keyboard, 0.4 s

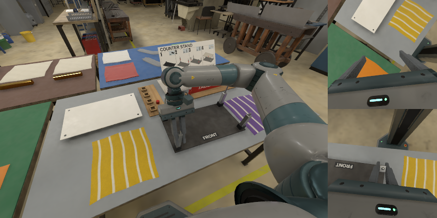R 67 464 269, 14 89 -43, -95 0 -32, 20. L -522 298 118, 15 94 31, 90 0 -44, 128. Base. Camera 554, 0 72 70, 100 0 0

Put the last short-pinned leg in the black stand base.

R> f20 s1 z24
